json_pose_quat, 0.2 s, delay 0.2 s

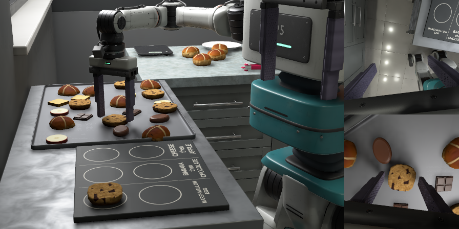R 375 -399 33, 0 0 -100, 56 -83 0, 84. L 345 283 272, 0 0 -100, 0 -100 0, 128. Base. Camera 891 872 465, -46 -84 -30, -88 48 0
{"right": {"position": [0.375, -0.399, 0.033], "rotation": [0.002, -0.956, -0.292, 0.001], "gripper": 0.084}, "left": {"position": [0.345, 0.283, 0.272], "rotation": [0.000, -1.000, 0.000, 0.000], "gripper": 0.128}, "base": [0.000, 0.000, 0.000]}

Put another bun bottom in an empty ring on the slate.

{"right": {"position": [0.374, -0.398, 0.019], "rotation": [-0.001, -0.956, -0.295, 0.000]}}
